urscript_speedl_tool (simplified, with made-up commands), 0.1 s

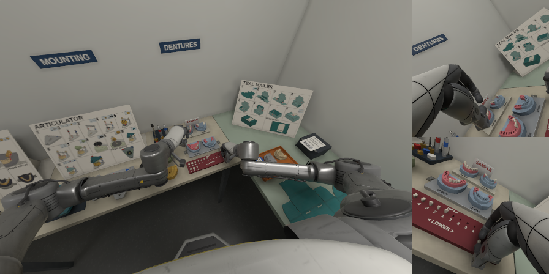R 104 674 437, -14 99 -3, -32 -2 95, 3, tips 17 37 122, 19 65 123, 7 47 80, -11 44 71. L -93 503 433, 16 85 49, -27 52 -81, 0, tips 18 -39 122, 19 -63 124, 7 -47 80, -11 -43 71. Base. Head -12 48. Camera 1526, 0 75 66, 100 0 0

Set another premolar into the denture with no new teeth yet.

right: speedl(in_tool([0.000, 0.000, 0.000, 0.00, 0.00, 0.00]), a=5)
right: rq_move(254)
right: set_thumb([0.001, 0.026, -0.004])
right: set_index([0.009, -0.023, -0.002])
right: set_middle([0.000, 0.000, 0.000])
right: set_ring([0.000, 0.000, 0.000])
left: speedl(in_tool([0.000, 0.000, 0.000, 0.00, 0.00, 0.00]), a=5)
left: rq_move(255)
left: set_thumb([0.000, 0.000, 0.000])
left: set_index([0.000, 0.000, 0.000])
left: set_middle([0.000, 0.000, 0.000])
left: set_ring([0.000, 0.000, 0.000])
set_base([0.000, 0.000, 0.00])
set_head([0.00, 0.00])
